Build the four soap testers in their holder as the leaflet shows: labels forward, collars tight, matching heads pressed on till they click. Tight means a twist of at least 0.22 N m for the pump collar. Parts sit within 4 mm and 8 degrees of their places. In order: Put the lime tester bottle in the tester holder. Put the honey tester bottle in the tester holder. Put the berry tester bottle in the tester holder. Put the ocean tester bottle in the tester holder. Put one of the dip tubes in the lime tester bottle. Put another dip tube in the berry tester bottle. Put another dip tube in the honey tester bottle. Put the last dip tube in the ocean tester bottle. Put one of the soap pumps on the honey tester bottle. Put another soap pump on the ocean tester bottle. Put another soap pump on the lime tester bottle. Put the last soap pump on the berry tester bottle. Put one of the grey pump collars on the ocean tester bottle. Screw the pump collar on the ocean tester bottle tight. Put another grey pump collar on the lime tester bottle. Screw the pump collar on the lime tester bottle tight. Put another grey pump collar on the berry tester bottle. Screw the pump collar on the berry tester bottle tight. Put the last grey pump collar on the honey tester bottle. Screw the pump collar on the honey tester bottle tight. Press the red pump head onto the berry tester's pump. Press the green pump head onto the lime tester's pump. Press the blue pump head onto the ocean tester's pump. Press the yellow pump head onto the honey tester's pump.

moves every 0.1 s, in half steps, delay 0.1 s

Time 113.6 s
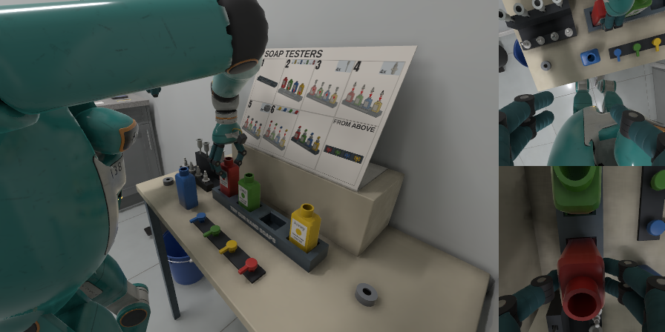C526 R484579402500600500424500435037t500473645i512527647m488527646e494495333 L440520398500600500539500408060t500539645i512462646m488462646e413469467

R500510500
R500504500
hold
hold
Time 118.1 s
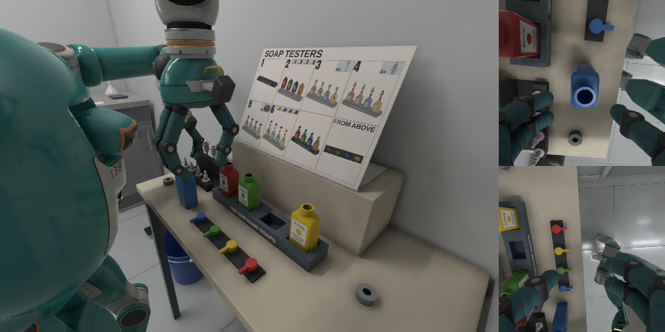C526 R481537328500600500424500435049t500467645i512532647m488532646e482473253 L451568397500600500427500432060t500539645i512462646m488462646e428506468

hold
hold
L504504498500498500500
L507508498500496500500
L504514498
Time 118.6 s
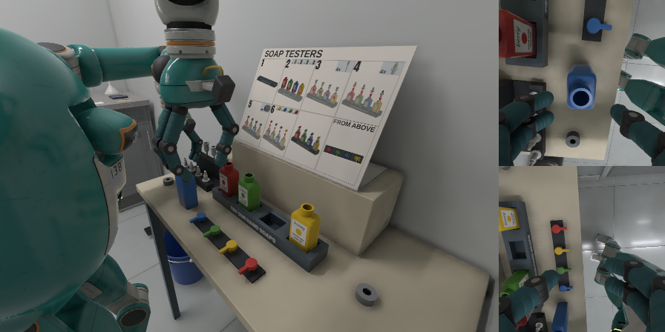C526 R481537328500600500424500435049t500467645i512532647m488532646e482473253 L451569397500600500427500431060t500539645i512462646m488462646e428506468

L502518501
L502528501
L500538500
L500546500
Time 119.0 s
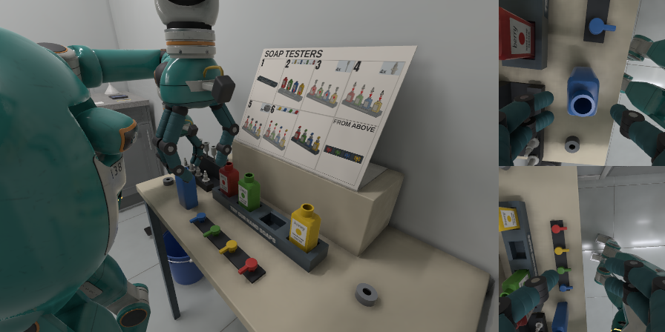C526 R481537328500600500424500435049t500467645i512532647m488532646e482473253 L452574397500600500428500430060t500539645i512462646m488462646e429509467

L500548500
L500540500
L500528500e498512499
L500514500e498502499
